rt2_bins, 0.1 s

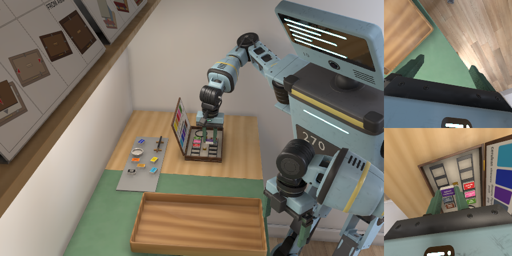R 216 -484 70, -2 -1 -100, 73 -68 0, 31. L 469 168 244, 0 0 -100, 0 100 0, 110. Base. Camera 1054 619 949, -48 -71 -51, -83 56 1

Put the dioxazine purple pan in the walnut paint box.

0 123 127 122 128 128 131 255 128 128 128 128 128 128 0 128 128 128
